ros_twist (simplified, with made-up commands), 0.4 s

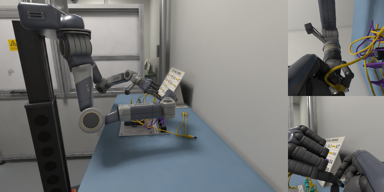R 497 -164 148, 5 86 -51, 76 30 58, 2, tips 18 34 106, 18 58 108, 7 45 63, -10 43 56, -22 42 51. L 479 -164 169, 73 -40 -55, 35 91 -21, 7, tips 15 -31 124, 15 -63 125, 6 -43 74, -10 -40 66, -22 -39 59. Base. Camera 100 -929 405, 34 90 -26, 93 -36 -1

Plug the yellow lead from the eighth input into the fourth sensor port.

right_twist: {linear: {x: 0.000, y: 0.000, z: 0.000}, angular: {x: 0.00, y: 0.00, z: 0.00}}
right_gripper: {position: 0.000}
right_thumb: {thumb_x: 0.000, thumb_y: 0.000, thumb_z: 0.000}
right_index: {index_x: 0.000, index_y: 0.000, index_z: 0.000}
right_middle: {middle_x: 0.000, middle_y: 0.000, middle_z: 0.000}
right_ring: {ring_x: 0.000, ring_y: 0.000, ring_z: 0.000}
right_little: {little_x: 0.000, little_y: 0.000, little_z: 0.000}
left_twist: {linear: {x: 0.000, y: 0.000, z: 0.000}, angular: {x: 0.00, y: 0.00, z: 0.00}}
left_gripper: {position: 0.000}
left_thumb: {thumb_x: 0.000, thumb_y: -0.005, thumb_z: 0.000}
left_index: {index_x: 0.001, index_y: 0.016, index_z: 0.001}
left_middle: {middle_x: 0.000, middle_y: 0.000, middle_z: 0.000}
left_ring: {ring_x: 0.000, ring_y: 0.000, ring_z: 0.000}
left_little: {little_x: 0.000, little_y: 0.000, little_z: 0.000}
cmd_vel: {linear: {x: 0.000, y: 0.000}, angular: {z: 0.000}}
